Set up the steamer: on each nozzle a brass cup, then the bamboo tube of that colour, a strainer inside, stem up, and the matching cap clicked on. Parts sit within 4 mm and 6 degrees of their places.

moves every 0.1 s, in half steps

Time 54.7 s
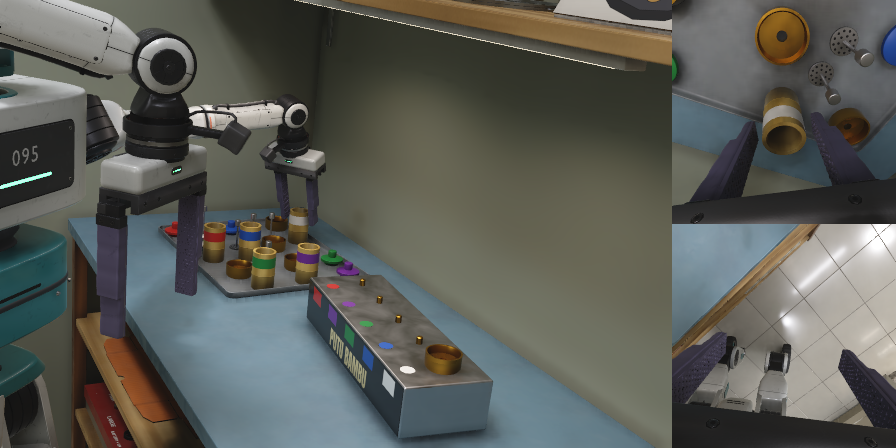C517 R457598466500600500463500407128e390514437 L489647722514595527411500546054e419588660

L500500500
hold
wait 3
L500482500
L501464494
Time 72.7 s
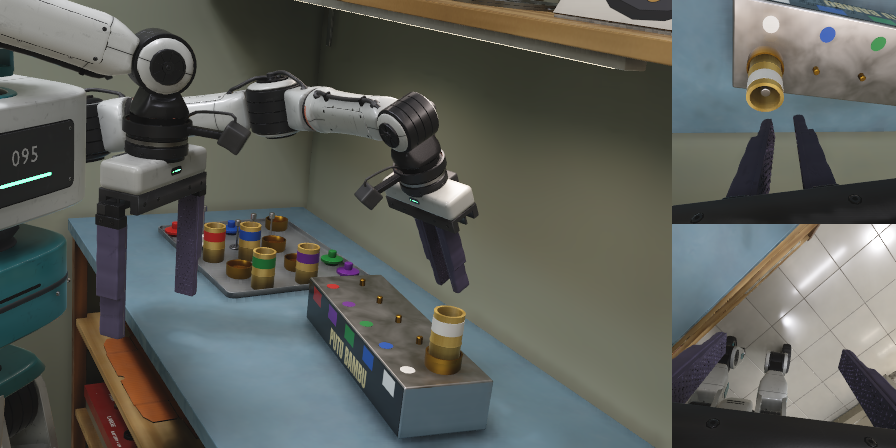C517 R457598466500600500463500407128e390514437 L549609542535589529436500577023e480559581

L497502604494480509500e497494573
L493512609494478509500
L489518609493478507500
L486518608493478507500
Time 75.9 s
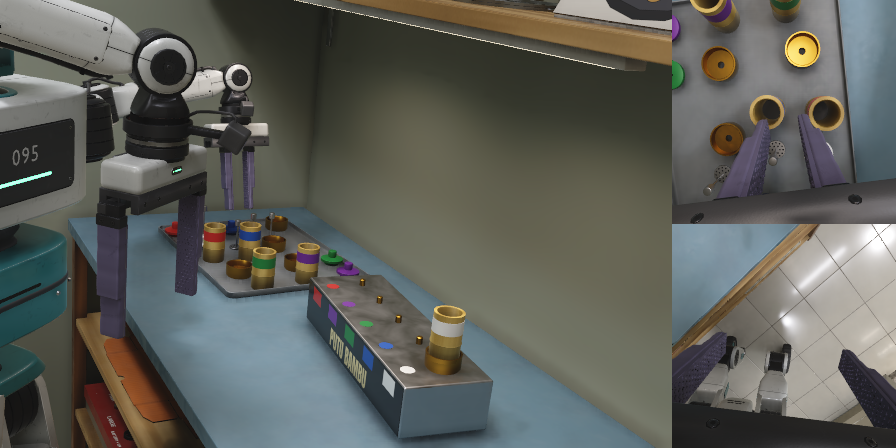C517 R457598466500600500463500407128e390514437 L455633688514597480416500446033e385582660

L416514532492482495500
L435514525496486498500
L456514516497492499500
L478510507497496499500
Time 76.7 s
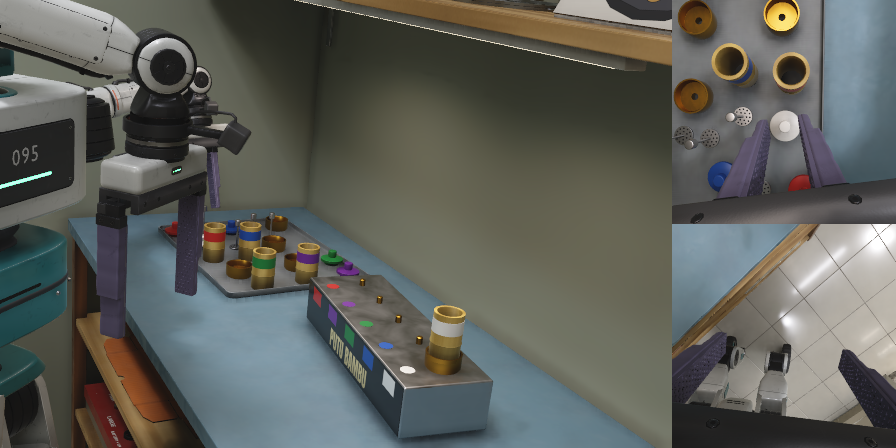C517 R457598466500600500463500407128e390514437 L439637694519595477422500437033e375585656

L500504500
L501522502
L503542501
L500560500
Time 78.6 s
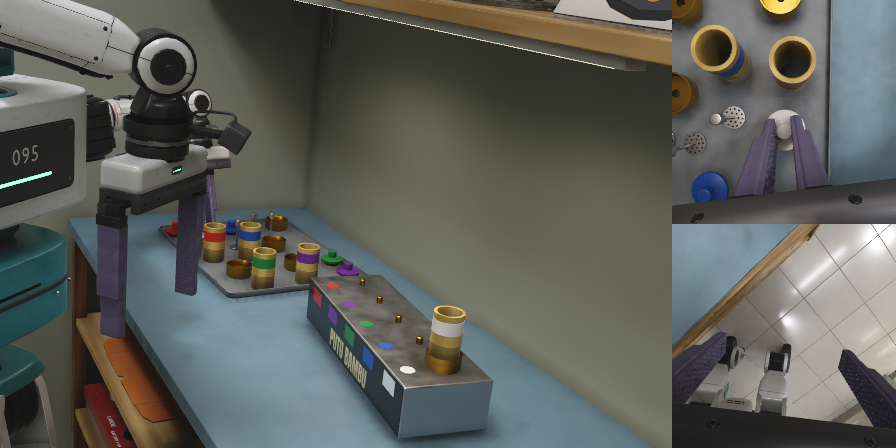C517 R457598466500600500463500407128e390514437 L440647694519596477422500437016e375588656

L513414487
L520426480
L535450461
L552472443
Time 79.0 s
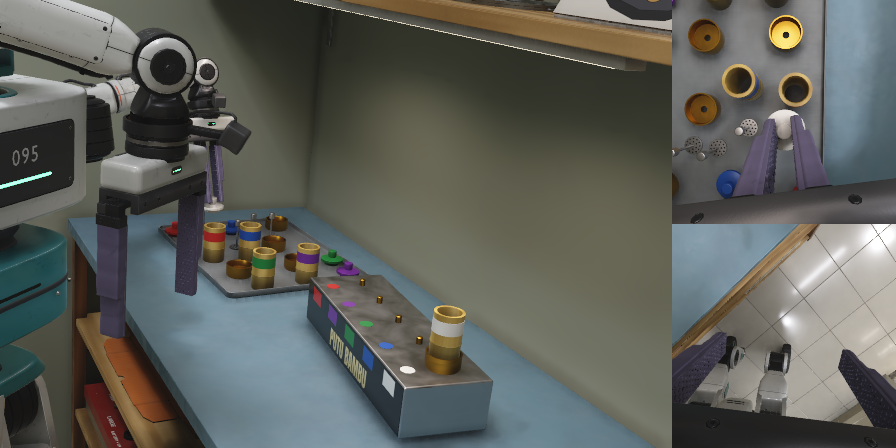C517 R457598466500600500463500407128e390514437 L445631689518596477422500437016e376583657

L565484430
L571486422
L572488416
L572488416499500498500
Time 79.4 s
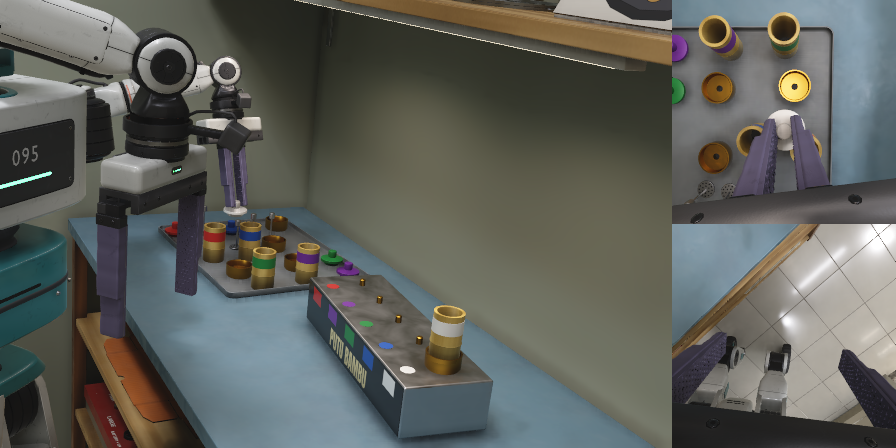C517 R457598466500600500463500407128e390514437 L459628672518596477422500437016e381583658

L572488416e541502512
L572488416e548502512
L571488414e555496512
L568488414e557488511
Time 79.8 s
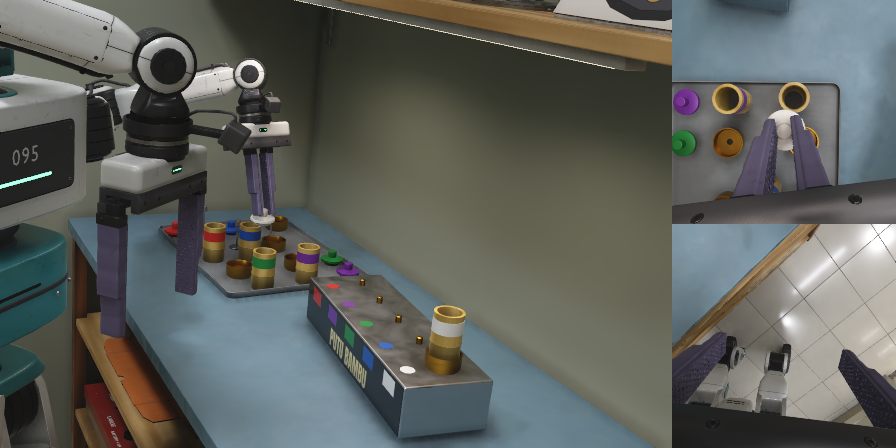C517 R457598466500600500463500407128e390514437 L475625654518596477422500437016e391583661

L567488412e560490509
L567486412e568492506
L566486413
L566488413
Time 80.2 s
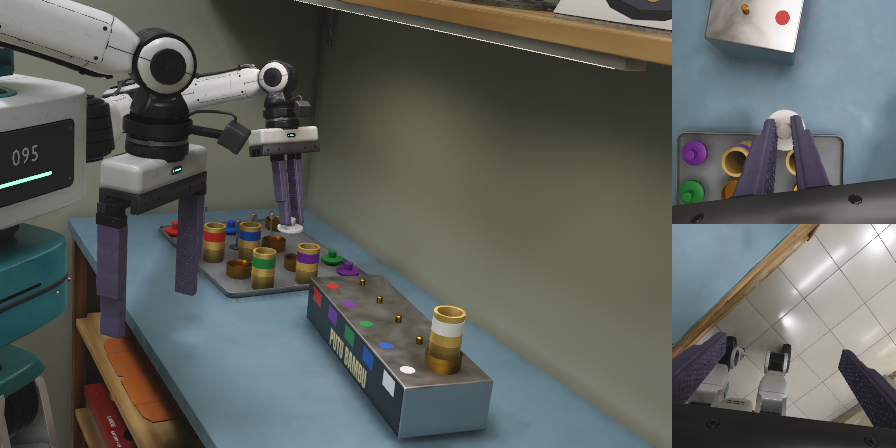C517 R457598466500600500463500407128e390514437 L489622634518596477422500437016e406580662

L566488410
L565488411
L564486410
L562486411
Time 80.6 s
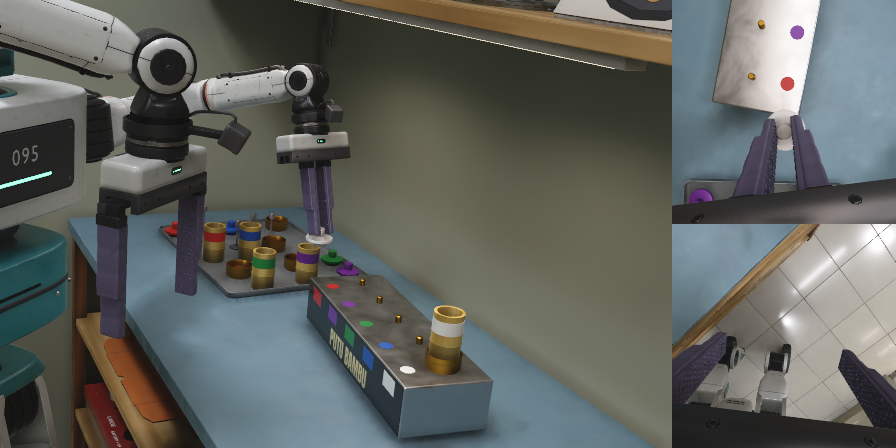C517 R457598466500600500463500407128e390514437 L503620614518596477422500437016e425576660

L561488409
L561488409
L560484408
L560482408
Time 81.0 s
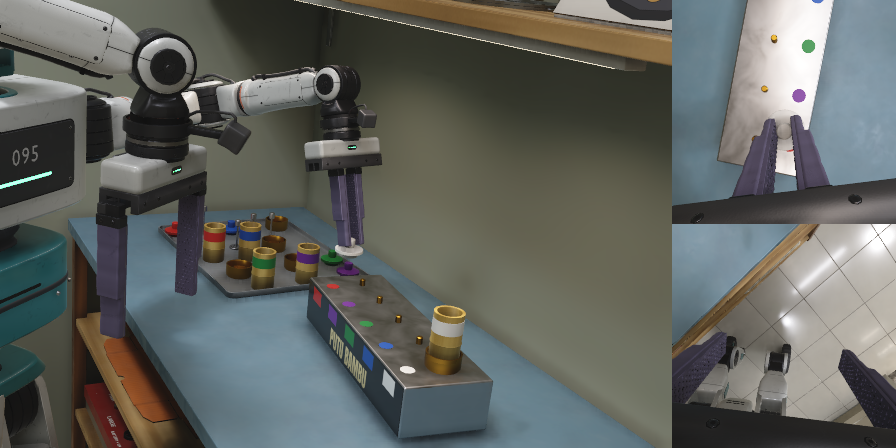C517 R457598466500600500463500407128e390514437 L516617594518596477422500437016e444574651

L557480407e579482442
L557480407e577476434
L557478407
L554480406
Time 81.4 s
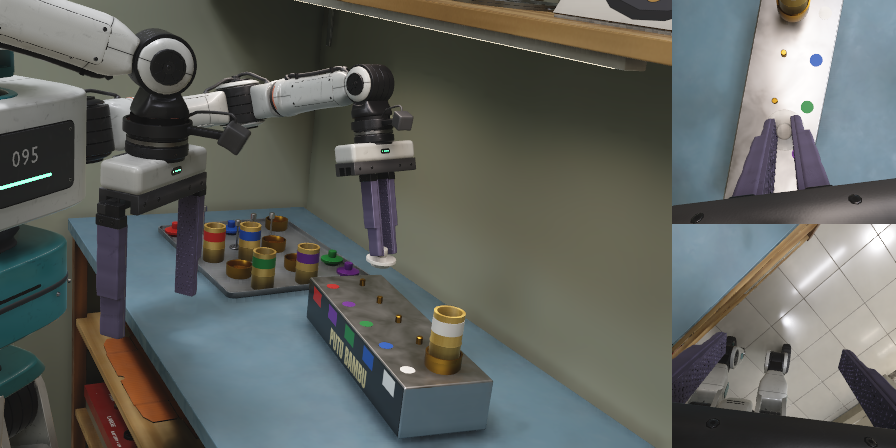C517 R457598466500600500463500407128e390514437 L528613573518596477422499437016e462569636

L554480406
L553480405
L552480403
L551480406
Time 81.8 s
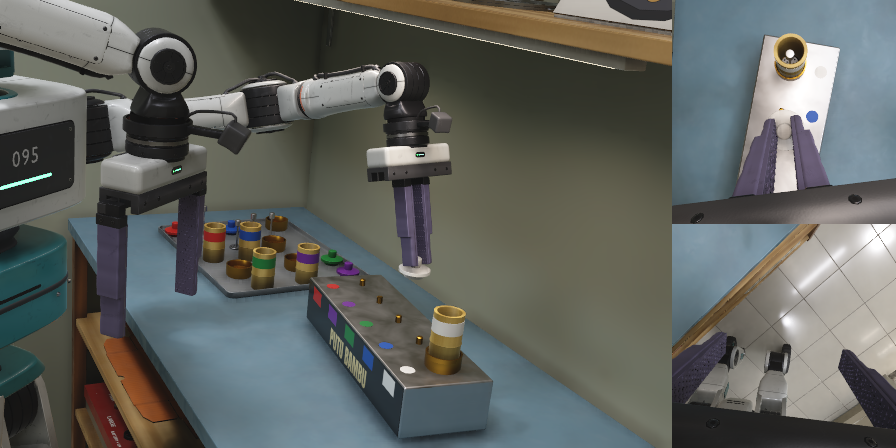C517 R457598466500600500463500407128e390514437 L539608552518596477422499437016e474566616

L549488409
L544498417
L533510436
L522518460
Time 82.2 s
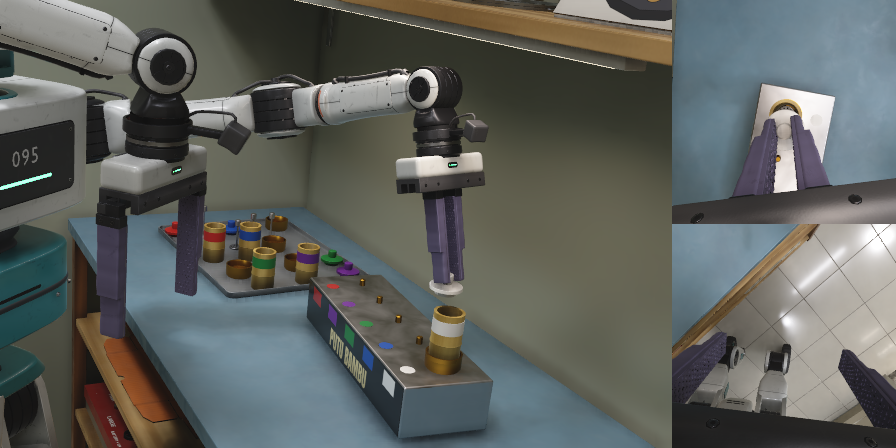C517 R457598466500600500463500407128e390514437 L548608534518596477422499437016e480564596

L511514484
hold
L500500500
hold
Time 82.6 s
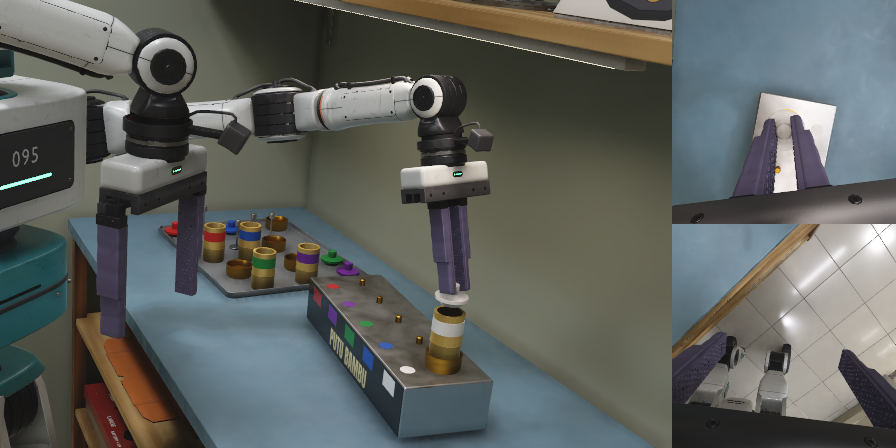C517 R457598466500600500463500407128e390514437 L549609532519595477422500437016e480564594

hold
L499506503e499494506
L500512504
L501516502
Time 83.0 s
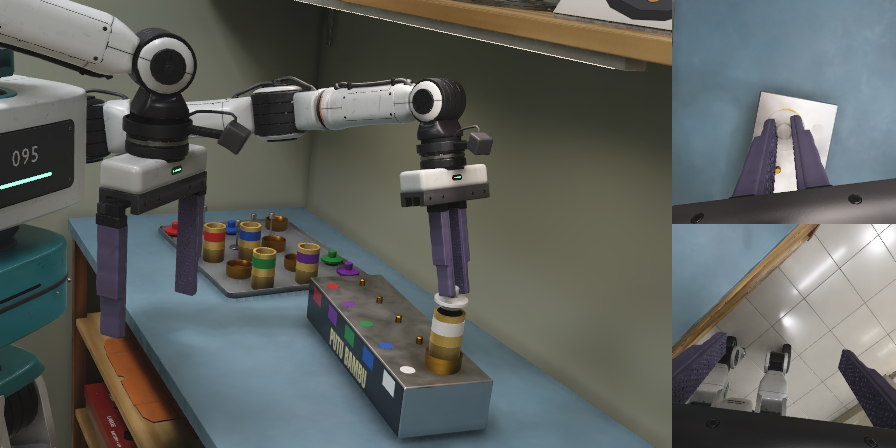C517 R457598466500600500463500407128e390514437 L549611533519595477422500437016e480564594

L500520500
L500516500
L500512500
L500514500
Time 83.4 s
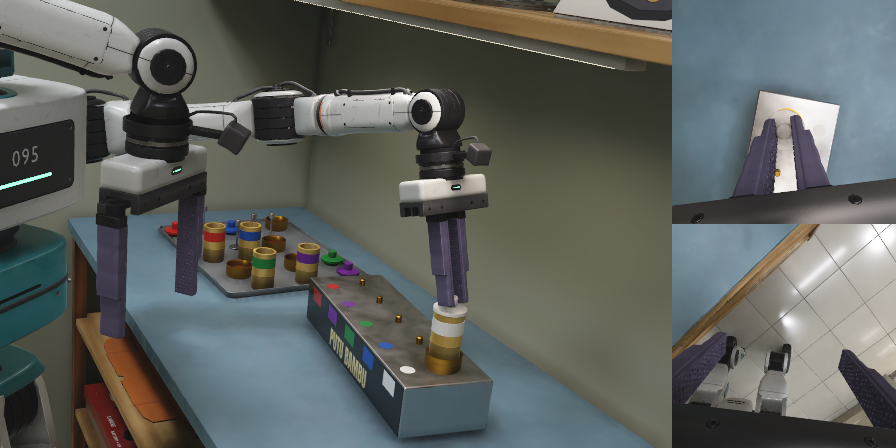C517 R457598466500600500463500407128e390514437 L549614532519595477422500437016e480566595

L500520500
L500528500
L500534500
L501534502
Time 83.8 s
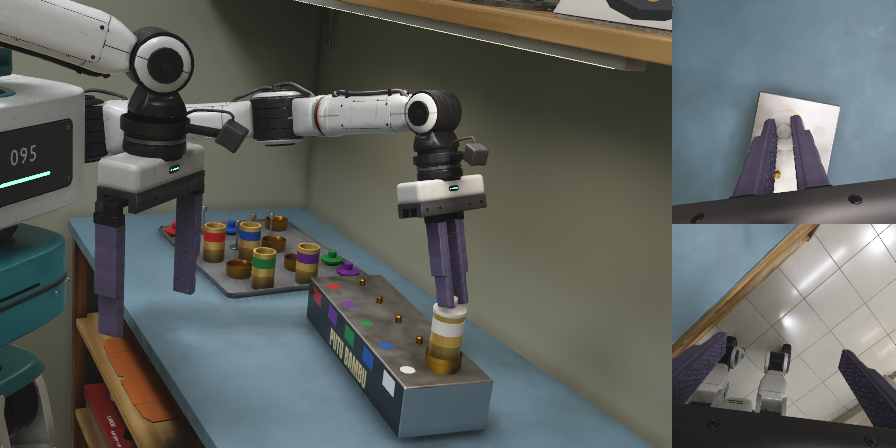C517 R456598466500600500463500407128e390514437 L549615532520595476422500437016e480566596

hold
L500534500
hold
L499532503
L501518502
L500504500503500505512
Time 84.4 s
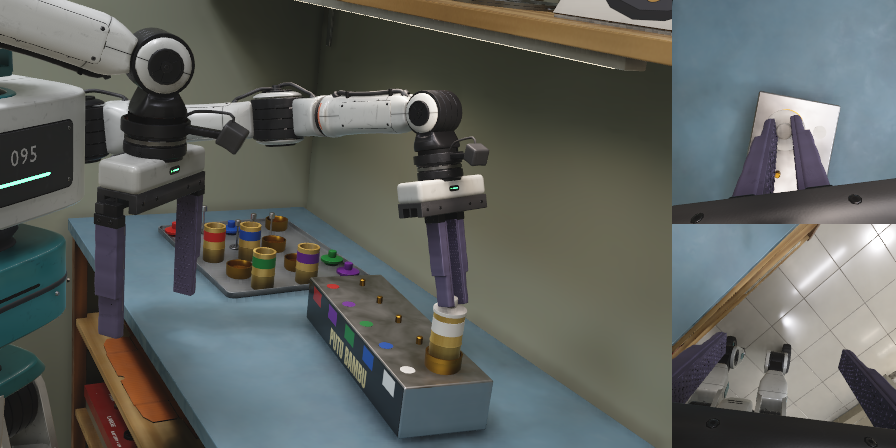C517 R457598466500600500463500407128e390514437 L549615532519595476422500437016e480566596

L500500500
hold
hold
L498496501
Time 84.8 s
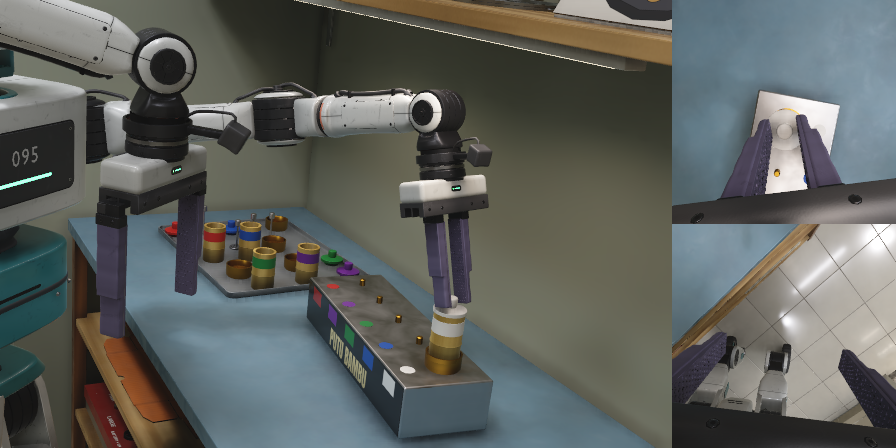C517 R457598466500600500463500407128e390514437 L549615532518596477422500437028e480566595

L498482504
L494466509
L481458526502500499500
L466464548503500501540
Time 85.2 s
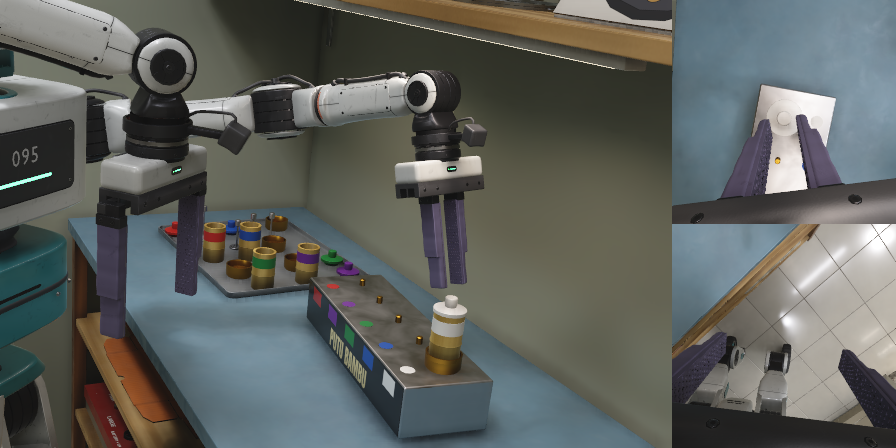C517 R457598466500600500463500407128e390514437 L546607536519596478422501437028e480564597

L452484571505500504540
L440504585504500507540e471504592
L436518590503500505540e463510599
L435524591505500504536e459514592
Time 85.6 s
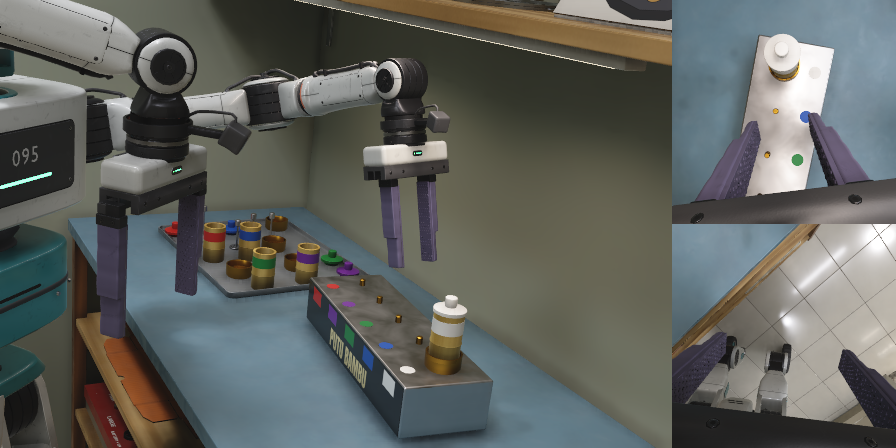C517 R457598466500600500463500407128e390514437 L534608555517597481423501437066e474564617

L435526591506500506500
L435526591504500507500
L435526591504500507500
L435526591506502506500
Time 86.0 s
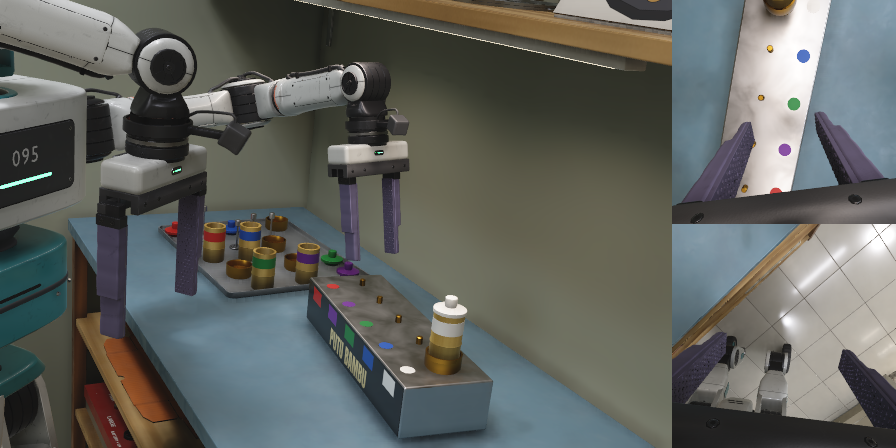C517 R457598466500600500463500407128e390514437 L520614575514598484423501437070e463569635

L435524591506502506500
L435524591506500506500
L435524591504500507500
L435524591504500507500
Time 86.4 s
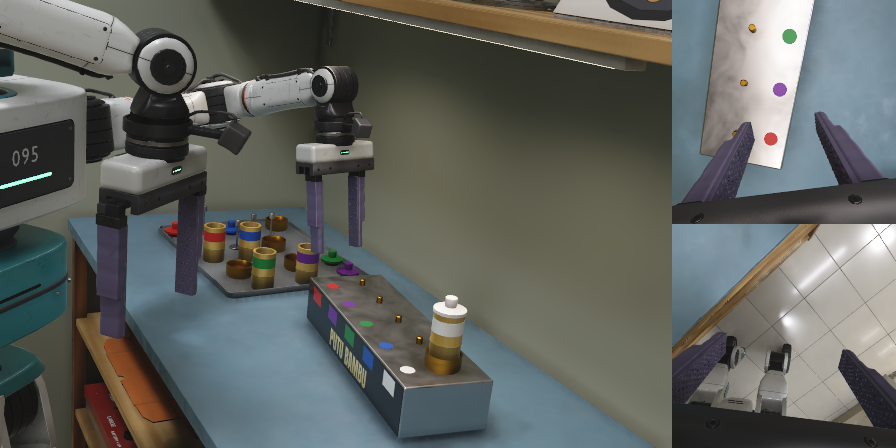C517 R457598466500600500463500407128e390514437 L506619595510599488422500437070e447573649

L436524590506500506500
L436526590506500506500
L436524590506500506500
Re499500498 L436524590506500506500e415518526
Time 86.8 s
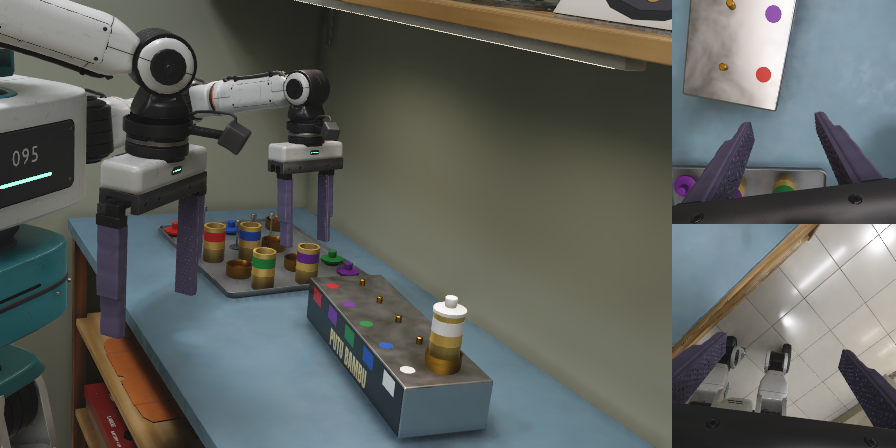C517 R457598466500600500463500407128e390514437 L493624615507599492422500437070e428576658

L435524591506500506500
L436524590506500506500
L436524590506500506500
L436524590505500504500e417514503
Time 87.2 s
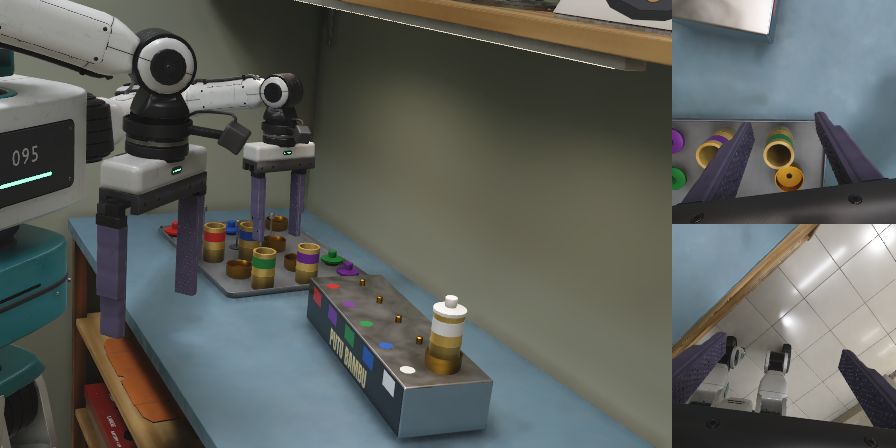C517 R457598466500600500463500407128e390514437 L479630635504600495422500437070e410579662

L435522591505500504500e421516498
L436524590506500506500e424496496
L441526583506500506500e432482494
L449530573505500504500e445484492
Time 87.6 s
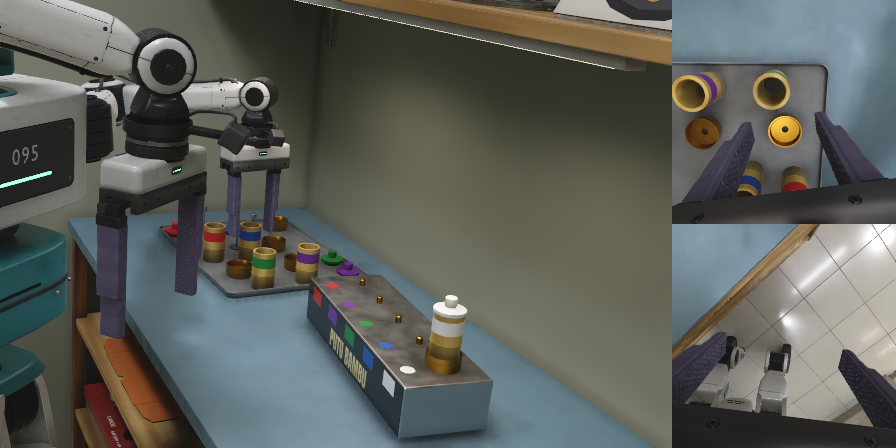C517 R457598466500600500463500407128e390514437 L466635654501600498422500437070e393579661

L466546550e460496492
L481558526e475506494
L495556510503498501500e489506498
L499546503
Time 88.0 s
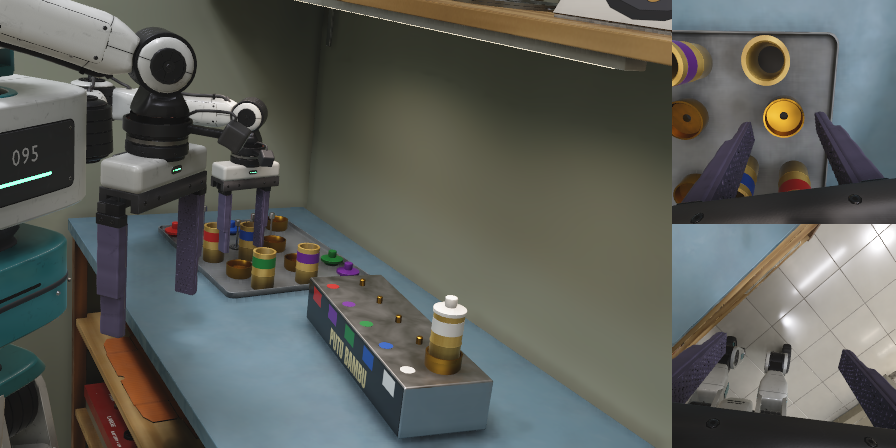C517 R457598466500600500463500407128e390514437 L462647659500600500423500437070e387579660

L502526499
L502508499
hold
hold
L498518501
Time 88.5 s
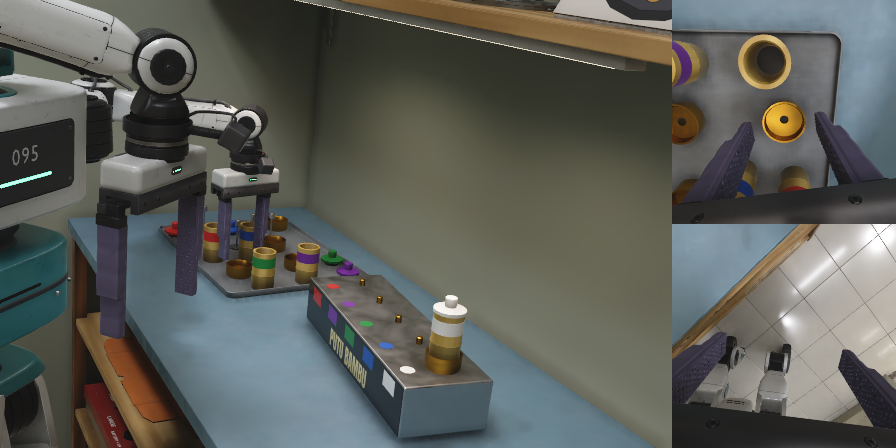C517 R457598466500600500463500407128e390514437 L462649659500600500423500437070e387579660

L498534501
L499534503
L501526502500502500473
L500516500
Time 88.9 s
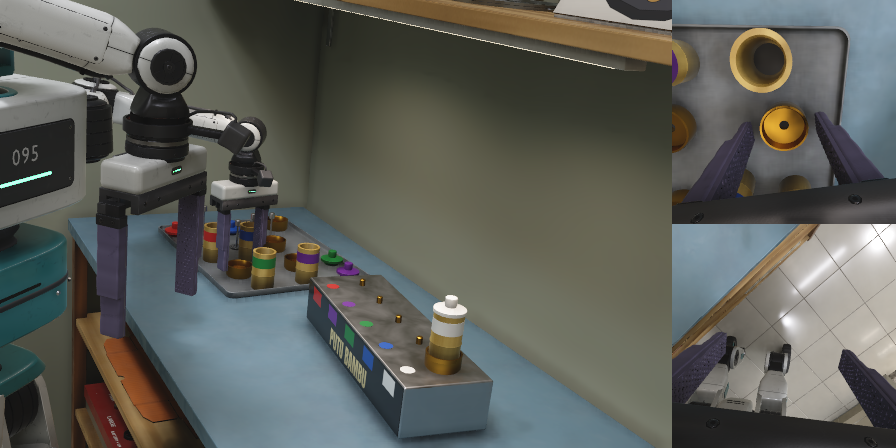C517 R457598466500600500463500407128e390514437 L462655660500600500422500437070e388579661

L500508500
hold
hold
hold
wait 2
